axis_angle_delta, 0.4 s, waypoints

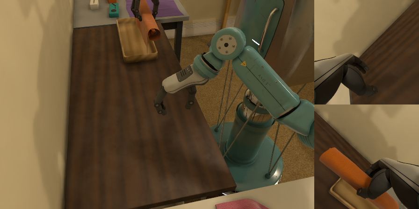R 456 -232 166, 1 0 -100, 100 3 1, 35, tips 15 19 125, 21 69 126, 4 69 126. L 443 221 122, 0 0 -100, -100 1 0, 52, tips 15 -13 125, 21 -81 125, 4 -80 125. Base. Camera 577 680 608, -13 -69 -71, -98 18 0

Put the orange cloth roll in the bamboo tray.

right position: -0.5 -10.8 -4.8; rotation: -0.71 0.19 0.68 0.7; gripper: 2.2; thumb: 0.2 3.0 -0.9; index: -0.1 -1.9 -0.6; middle: 0.0 -1.1 -0.4
left position: 0.0 0.0 0.0; rotation: 0.95 -0.16 0.28 0.1; gripper: 5.3; thumb: 0.0 0.0 0.0; index: 0.1 0.0 0.0; middle: 0.0 0.0 0.0
base: 0.0 0.0 0.0
